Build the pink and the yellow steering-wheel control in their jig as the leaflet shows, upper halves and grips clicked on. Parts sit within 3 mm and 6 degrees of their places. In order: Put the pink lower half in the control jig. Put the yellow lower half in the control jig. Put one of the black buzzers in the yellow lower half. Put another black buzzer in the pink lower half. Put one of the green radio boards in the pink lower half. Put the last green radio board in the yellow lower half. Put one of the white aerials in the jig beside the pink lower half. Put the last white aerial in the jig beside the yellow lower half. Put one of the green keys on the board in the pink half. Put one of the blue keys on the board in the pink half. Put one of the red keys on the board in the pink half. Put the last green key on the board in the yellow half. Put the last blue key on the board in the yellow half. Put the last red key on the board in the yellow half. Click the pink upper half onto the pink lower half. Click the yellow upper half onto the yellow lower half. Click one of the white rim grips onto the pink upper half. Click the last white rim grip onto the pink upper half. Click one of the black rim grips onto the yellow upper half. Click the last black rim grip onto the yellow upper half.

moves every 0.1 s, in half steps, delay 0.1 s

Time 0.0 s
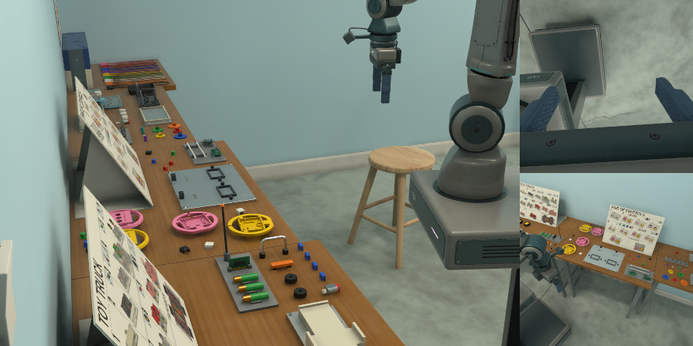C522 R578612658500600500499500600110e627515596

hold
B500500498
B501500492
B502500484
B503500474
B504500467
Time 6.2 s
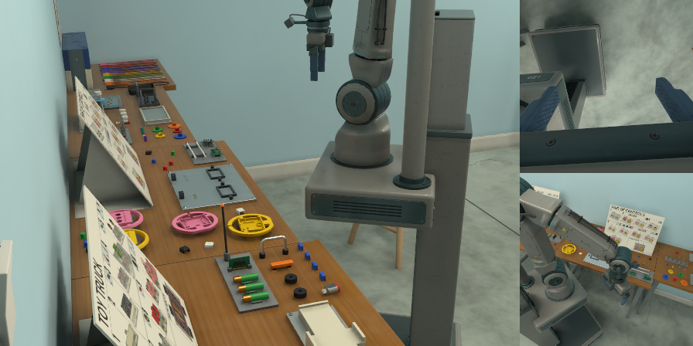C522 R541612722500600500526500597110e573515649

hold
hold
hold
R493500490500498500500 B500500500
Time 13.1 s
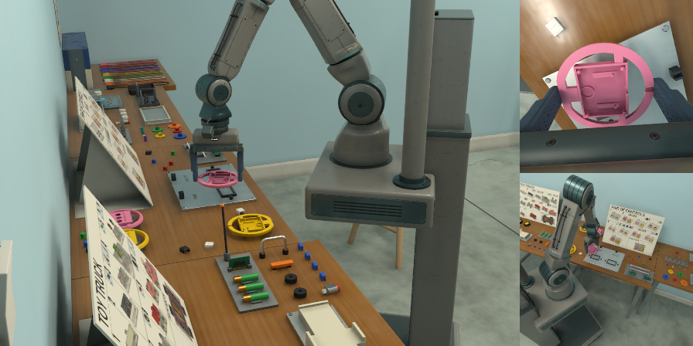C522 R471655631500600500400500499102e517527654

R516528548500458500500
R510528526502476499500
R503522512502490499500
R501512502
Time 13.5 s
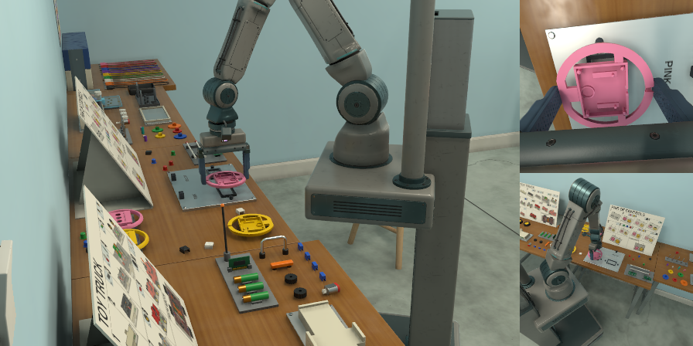C522 R474661640500600500404500473102e517528661

R500504500
hold
hold
R500502500502500504500
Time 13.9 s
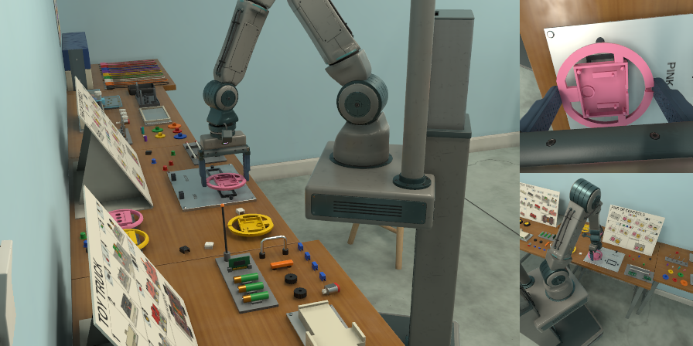C522 R474662640500600500404500473102e515529661

R501506502502500508500
R503510501503500512500
R502510499502500510500
R501506497501500506500
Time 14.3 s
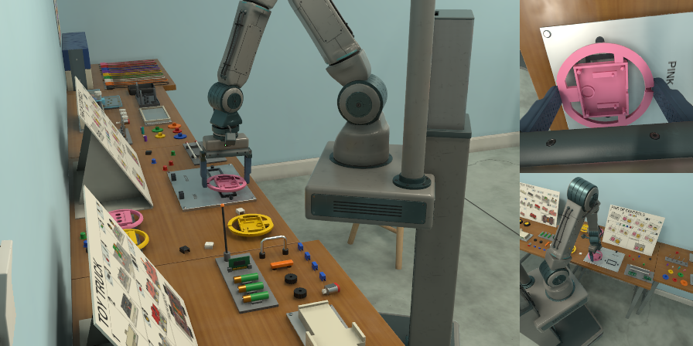C522 R474663640494600502404495473102e516528659

R502504499
hold
R502502499
R502504499500500496500
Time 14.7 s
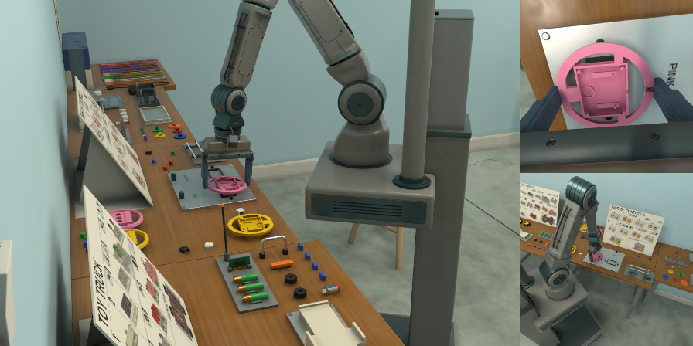C522 R474664640493600502404493473102e516528657

R500506500498500492500
R498508501498500490500
R498508501496500491500
R500504500497500495500
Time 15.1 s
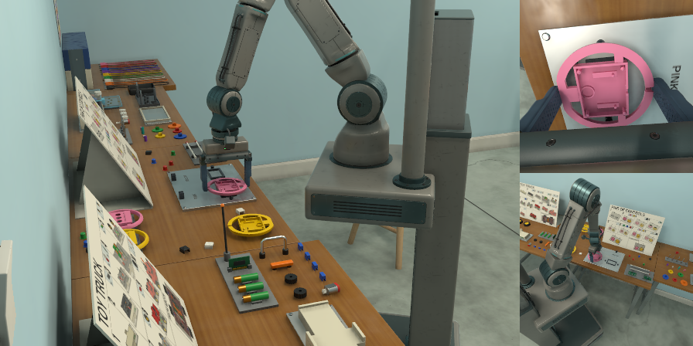C522 R474665640498600501404498473102e513530659

hold
hold
R500500500500500500510
hold
hold
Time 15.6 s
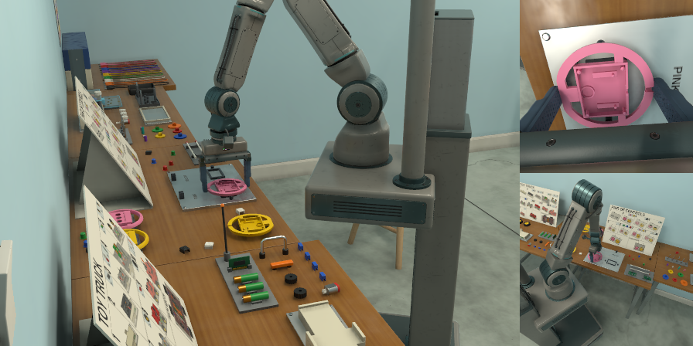C522 R474666640500600500404500473102e512530661

hold
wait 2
R500492500
R500480500
R500466500
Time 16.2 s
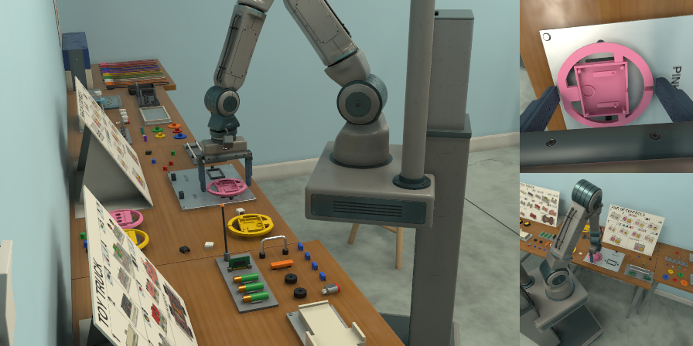C522 R474665640500600500404500473110e513530661

R502458495
R507464477
R514478456500502500500
R523492427499504498500
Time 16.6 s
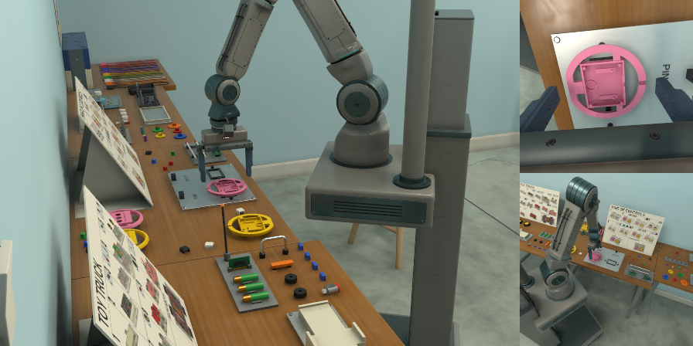C522 R475657637499600500404499473110e519526661

R529498407499506498500
R533500396500506500500
R535500391500506500500
R535500391500506500500
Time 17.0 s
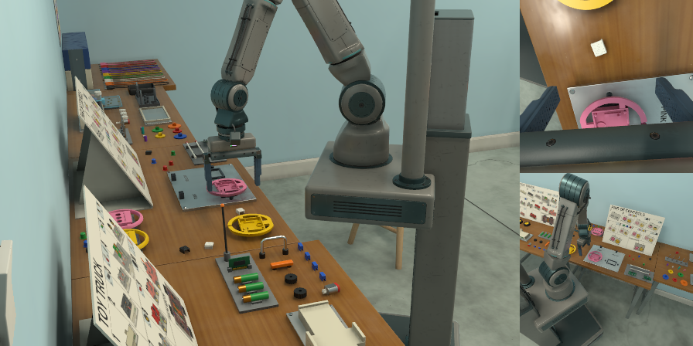C522 R481657617500600500403500477110e519526651

R535502391500506500500
R534510398500506500500
R530520409499504498500
R521524433499504498500
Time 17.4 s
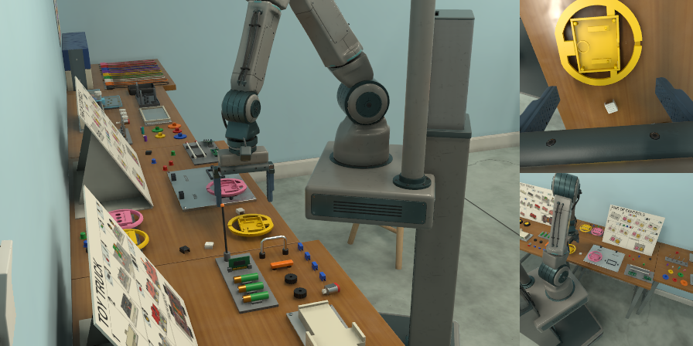C522 R488658595499600501402500481110e517527638

R512520459
R507510481
R502504495
hold
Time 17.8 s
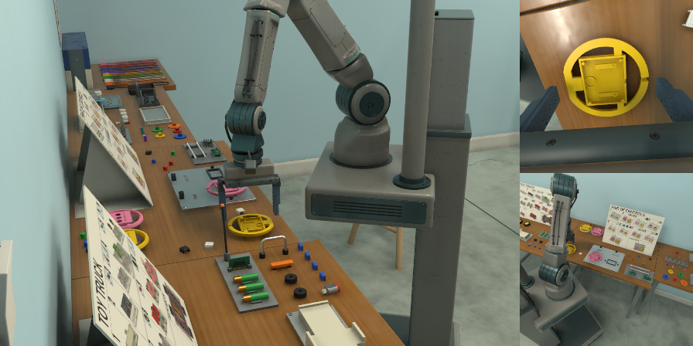C522 R490661587500600500402500482110e514530630

hold
R498504501
R498512501
R498522501
R501528502
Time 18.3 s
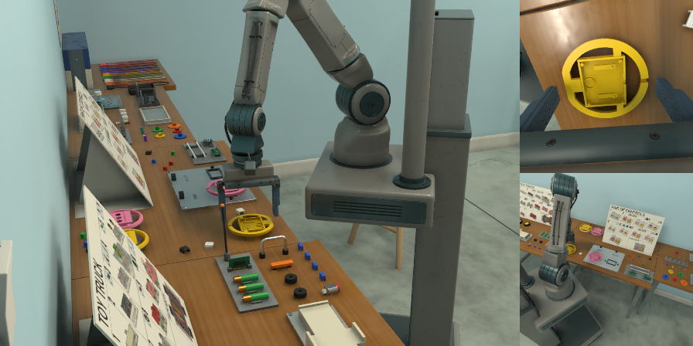C522 R490663587500600500402500482110e513531630

R501526502
R500516500
R500508500
hold
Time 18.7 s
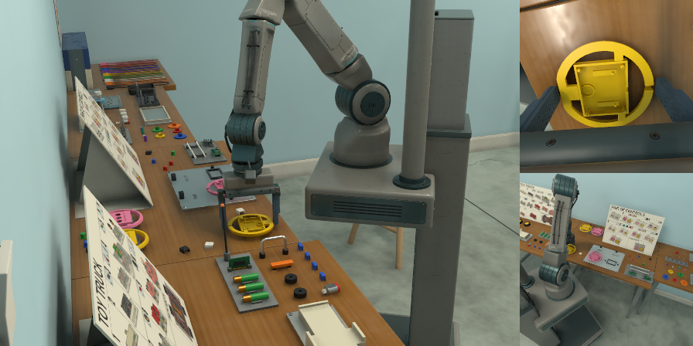C522 R490668587500600500402500482110e510533627

hold
hold
R500498500500500500486
hold
R500500500
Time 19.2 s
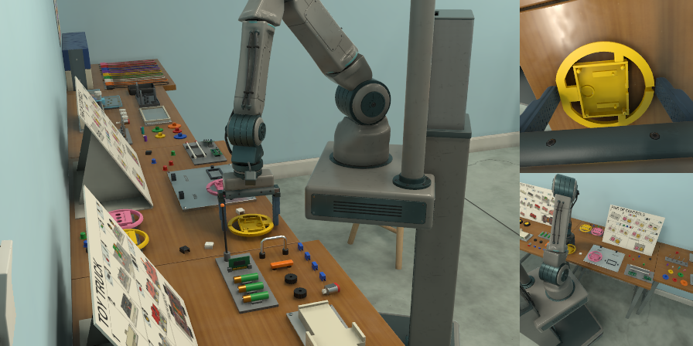C522 R490668587500600500402500482103e510534627

hold
hold
R500500500500500500490
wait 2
R500490500
R501478502
R497460508
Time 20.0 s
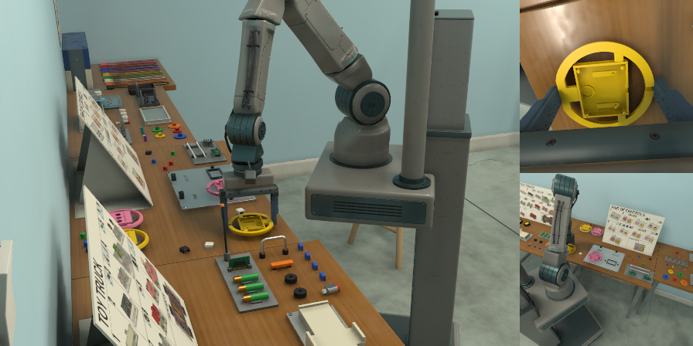C522 R490667587500600500402500482102e511533627

R493448519
R486450542500498500500
R481462567
R474480590500496500500
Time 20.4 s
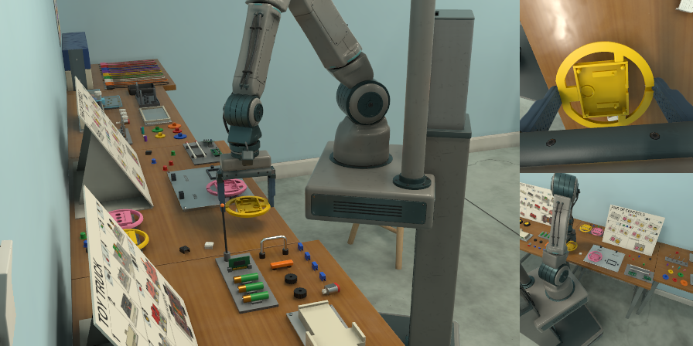C522 R488657593500600500402500482102e516528635

R469492603500496500500
R467498608500496500500
R467500608
R467500608500496500500
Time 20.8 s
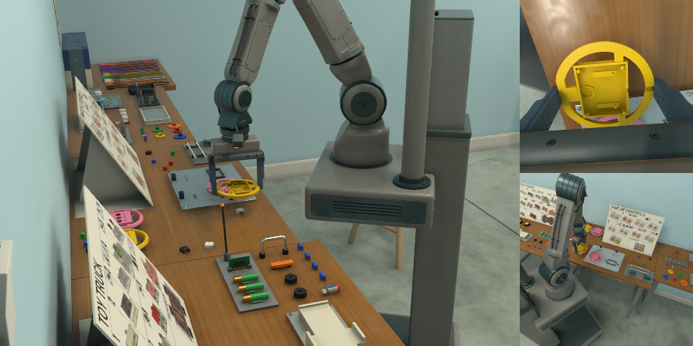C522 R482655615500600500402500479102e520525647

R467500608
R465500609501496502500
R467500608503496501500
R467500608502496499500
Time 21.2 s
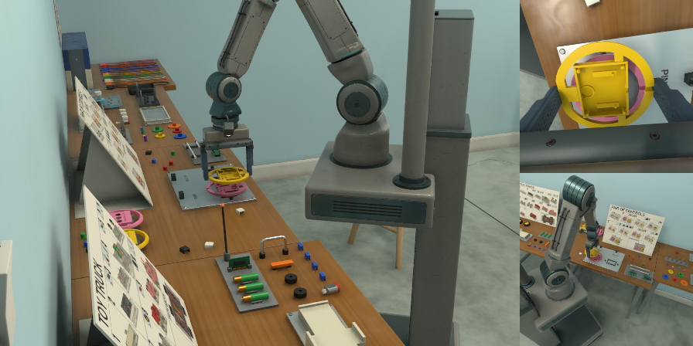C522 R475655637500600499403500476102e521525659

R467500608500496500500
R467502608
R469506603501498502500
R476518584
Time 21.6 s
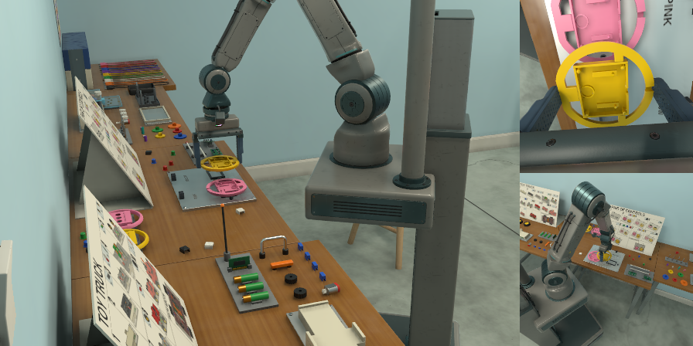C522 R469656660500600499403500474102e521527671

R483528563502498499500
R488528536
R494522516
R499512503501498502500
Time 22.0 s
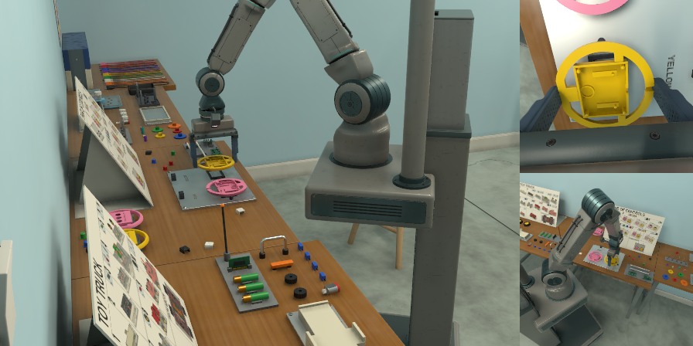C522 R466661672501600500404501473102e518532679

hold
hold
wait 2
R500504500500500504500
R500508500502502510500
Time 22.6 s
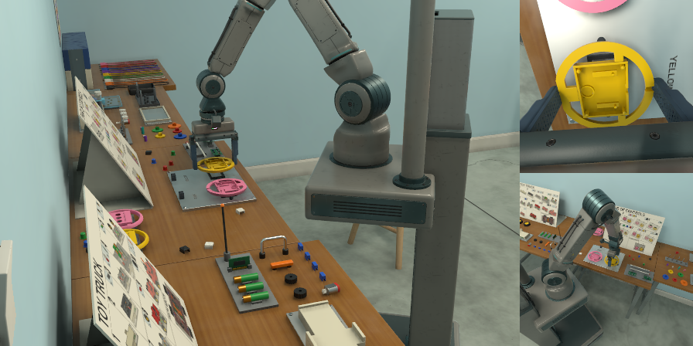C522 R466662672500600500404500472102e517532679

R500510500504502514500
R499508498
R500506500
hold
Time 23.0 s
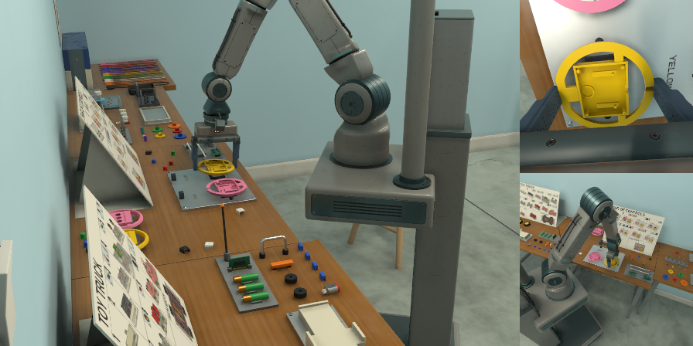C522 R465664671493600502404494473102e517532676

R504502498
R504504498498498496500
R500506500497498493500
R498508501498500490500
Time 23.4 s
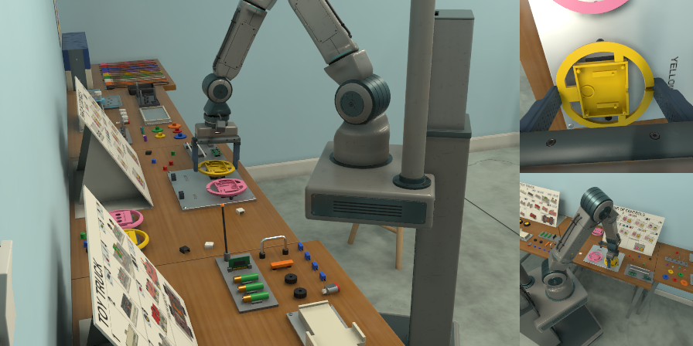C522 R466664671494600502404494472102e516532677

R498508501498500490500
hold
R500502500
hold
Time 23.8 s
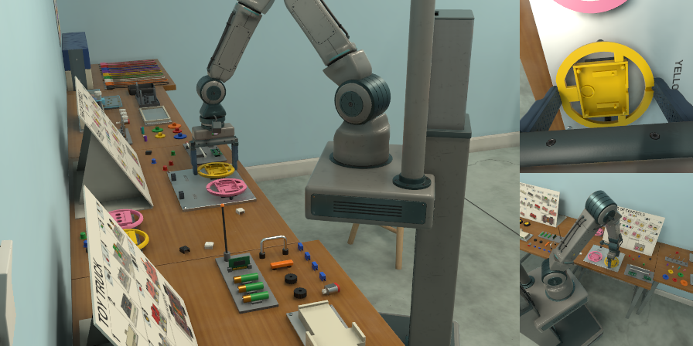C522 R465666671500600500404500472102e514535680

hold
R500500500500500500510
hold
hold
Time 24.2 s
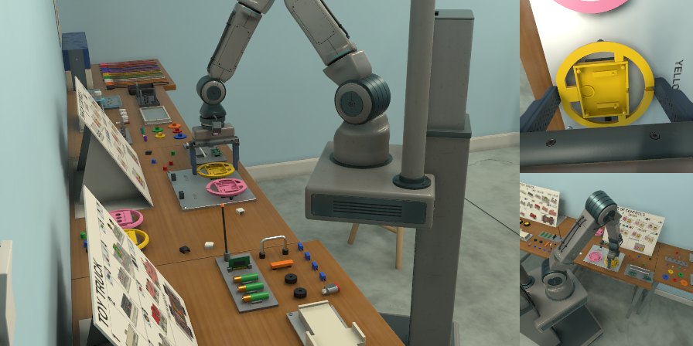C522 R466666671500600500404500472110e514535679

hold
R500492500
R500482500
R500466500
R499456498500502500460
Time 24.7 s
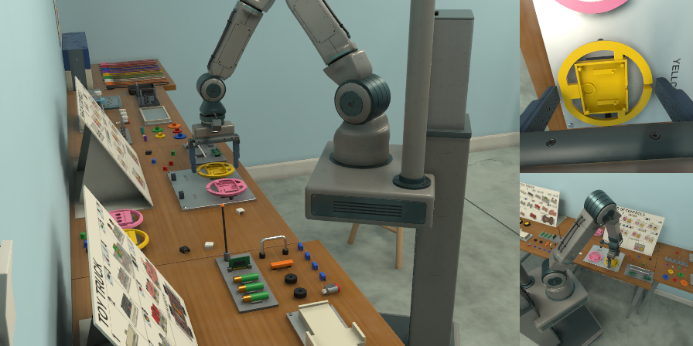C522 R466663671500600500404500472110e515534679

R497462484499506498460
R493476466497514499460
R489490439497524499460
R485496416496532500470
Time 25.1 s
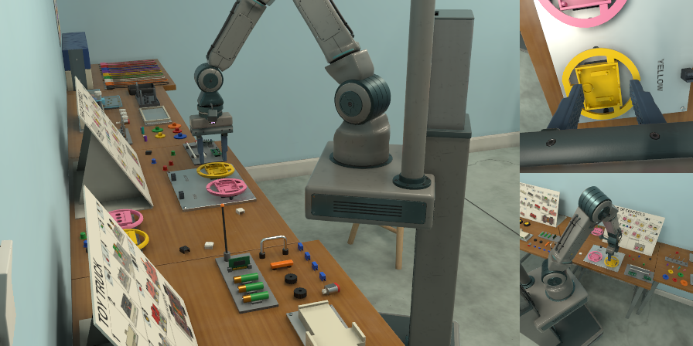C522 R464657667500600499402500479037e519530677

R479500399495538498500
R475500395495540498500
R472500394493540499500
R470500395494542501500
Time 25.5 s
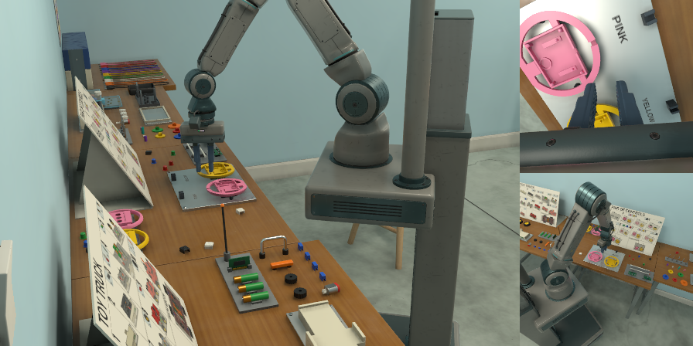C522 R460657646500600496400500506022e514531667

R465500397494542501500
R460500397494542501500
R455500400495542503500
R450498402495542503500
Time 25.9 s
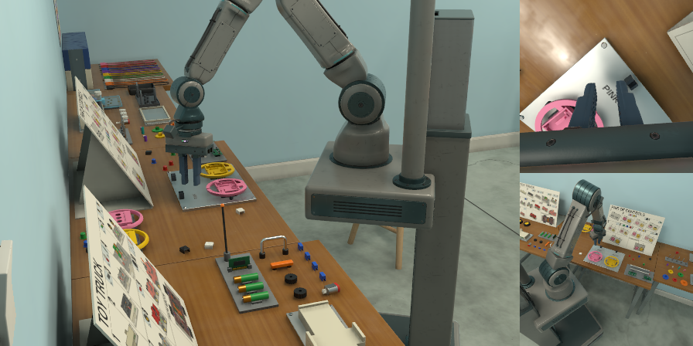C522 R452657624497600492407500536022e508533656

R444498405495540503500
R436500411495542503500
R429500419495542504500
R421500427495542504500
